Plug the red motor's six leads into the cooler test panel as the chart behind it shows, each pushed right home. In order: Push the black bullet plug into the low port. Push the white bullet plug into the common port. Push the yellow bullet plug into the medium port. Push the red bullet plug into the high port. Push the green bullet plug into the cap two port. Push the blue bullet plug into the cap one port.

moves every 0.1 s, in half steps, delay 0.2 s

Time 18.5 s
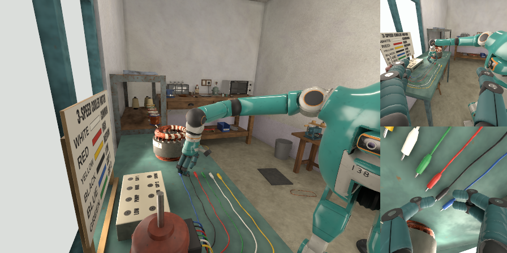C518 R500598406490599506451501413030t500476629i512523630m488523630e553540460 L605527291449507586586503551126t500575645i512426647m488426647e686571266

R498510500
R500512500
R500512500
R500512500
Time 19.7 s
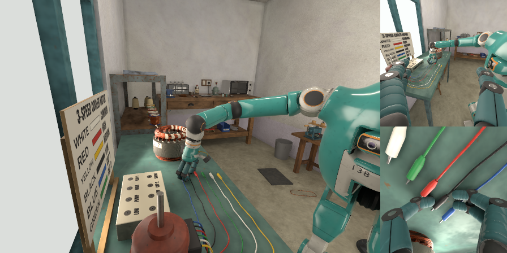C518 R499603406489599506450500413029t500476629i512522629m488523630e553543460 L605527291449507586586503551126t500575645i512426647m488426647e686571266

hold
hold
hold
hold
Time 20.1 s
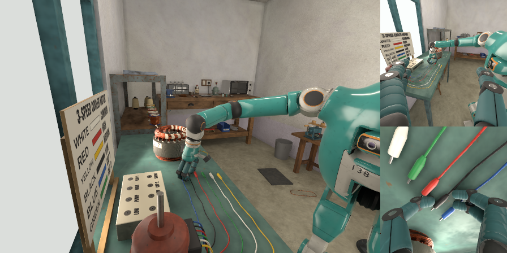C518 R500603406490599506451500413030t500476629i512522630m488523631e553542460 L605527291449507586586503551126t500575645i512426647m488426647e686571266

R498502504t500505500i500495501m500495500
R498502510500502500500
R498502512i500495500m500495500
R498502506t500503500i500495500m500495500
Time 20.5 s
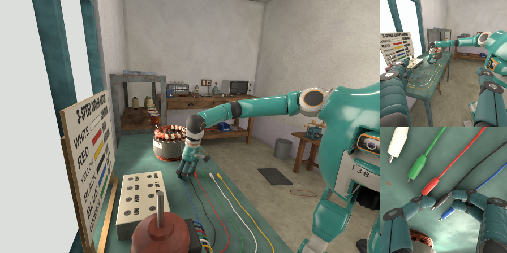C518 R499603406490599506450500413025t500478629i512520631m488521631e553542460 L605527291449507586586503551126t500575645i512426647m488426647e686571266

Ri500495500m500495500
Rt500503500i500495500m500495500
Rt500503500i500495500m500495500
R500502500t500504500i500495501m500495500
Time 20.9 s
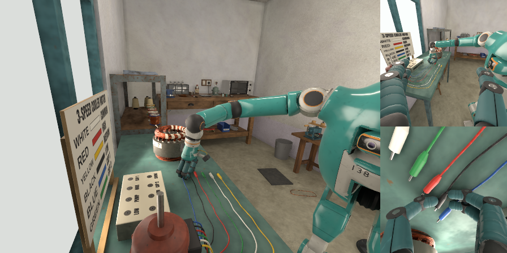C518 R499603407490599506450500414015t500482630i512514630m488515631e554542461 L605527291449507586586503551126t500575645i512426647m488426647e686571266

Rt500504500m500495500
Rt500504500i500495501m500495500
Rt500499500i500501500m500495500
R500504502m500495500
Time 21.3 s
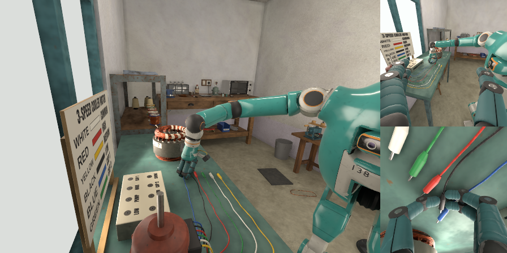C518 R499603407490599506450500414007t500486630i512510631m488510631e554542460 L605527291449507586586503551126t500575645i512426647m488426647e686571266

Rt500504497i500497498m500497498
Rt500511494i500492496m500494495
Rt500516491i500488494m500491493
Rt500515491i500488494m500489493
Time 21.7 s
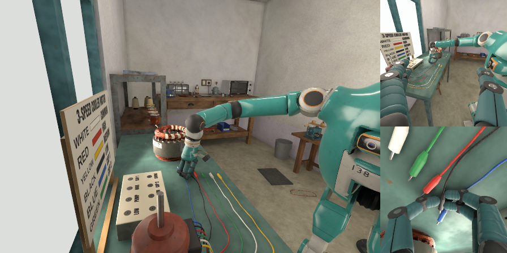C518 R499603407490599506450500414005t500486629i512509630m488506631e554542460 L605527291449507586586503551126t500575645i512426647m488426647e686571266

hold
Rt500515491i500488494m500488493
hold
hold
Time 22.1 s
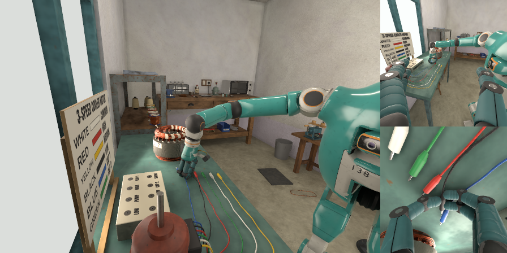C518 R499603407490599506450500414003t500487629i512508630m488507630e554542461 L605527291449507586586503551126t500575645i512426647m488426647e686571266

hold
R498476494498496508500
R494448486492494518500
R485426472483500528500
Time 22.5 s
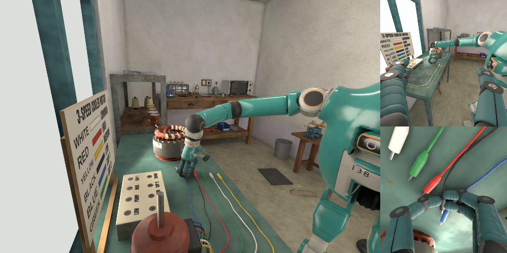C518 R499601407487599505451499413003t500488629i512508630m488508631e554541461 L605527291449507586586502551126t500575645i512426647m488426647e686571266

R479422458471506537500
R473428451463514537500
R473440447457518529500
R471452447452520521500
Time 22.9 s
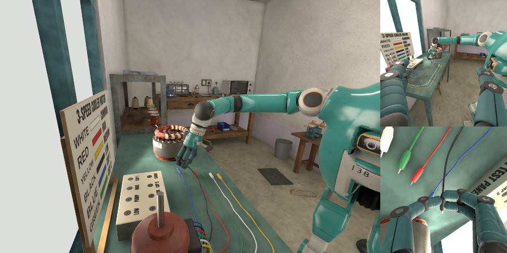C518 R495587400466594490452474417003t500488629i512508630m488508631e556535467 L605527291449507586586503551126t500575645i512426647m488426647e686571266

R471462449450522517500
R473468449450522513500
R473474451448522507500
R473480453448520503500
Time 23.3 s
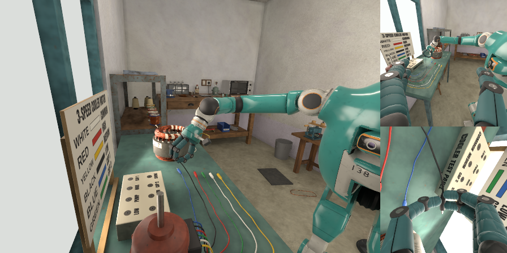C518 R489576387449579466446440441002t500488629i512508630m488508631e558537470 L605527291449507586586503551126t500575645i512426647m488426647e686571266

R473484455448520499500
R475486454446520497500
R475488454446518495500
R475492456448518493500
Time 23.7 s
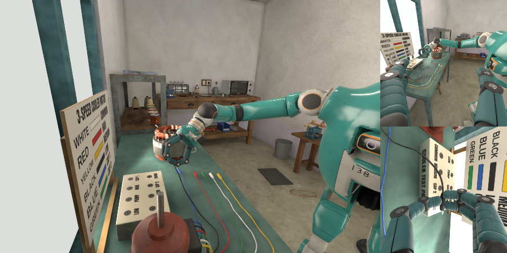C518 R482570375441558444439423484002t500488629i512508630m488508631e560552466 L605527291449507586586503551126t500575645i512426647m488426647e686571266

R475492456448518491500
R475496454448516489500
R475498452448516487500
R473500453448516485500
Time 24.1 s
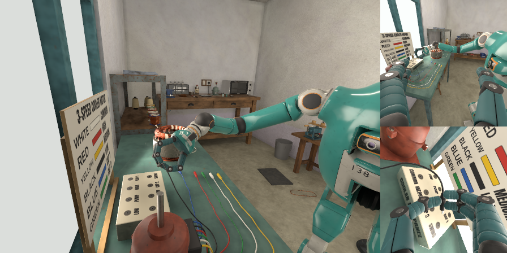C518 R476568364437538432433429523002t500488629i512508630m488508631e562567457 L605527291449507586586503551126t500575645i512426647m488426647e686571266

R473502451450514485500
R471504449450514483500
R467506445450516481500
R465516443450516479500
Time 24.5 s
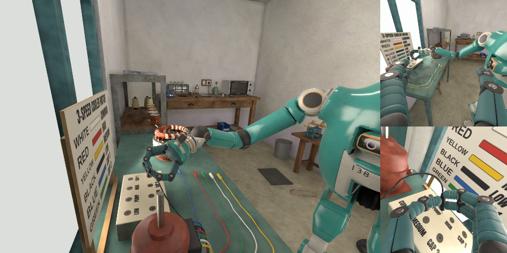C518 R471568355434521428430450551002t500488629i512508630m488508631e564576445 L605527291449507586586503551126t500575645i512426647m488426647e686571266

R465524443454514479500
R471534455470512481500
R479538470486508484500
R490526486496504490500
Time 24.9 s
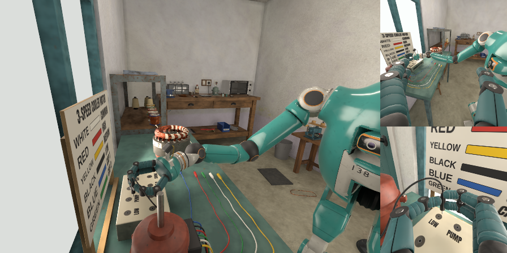C518 R463571342428507431431484570002t500488629i512508630m488508631e566582426 L605527291449507586586503551126t500575645i512426647m488426647e686571266

hold
hold
R500500500
hold
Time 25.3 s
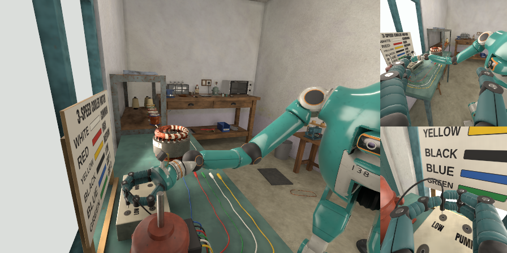C518 R461576340427509432432491573002t500488629i512508630m488508631e566582419 L605527291449507586586503551126t500575645i512426647m488426647e686571266

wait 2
R500502500498500500500
R498508500
R496512500498500498500
R496510502
